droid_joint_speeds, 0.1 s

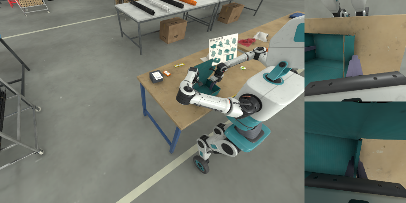R joints 89 34 -109 105 -96 72 -107, 426 -135 795, 0 0 -100, -2 -100 0, 9. L joints 103 49 -109 109 -78 70 -113, 435 174 894, -1 -19 -98, -18 97 -18, 0. Torso joints 336. Base. Camera -32 857 1721, 53 -33 -78, -53 -85 -1

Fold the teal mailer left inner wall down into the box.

[0.00, -0.01, 0.00, 0.00, 0.00, 0.00, 0.00, 1.00, 0.00, -0.37, 0.06, -0.03, -0.11, 0.12, -0.41, 1.00, 0.000, 0.000, 0.000, 0.00]
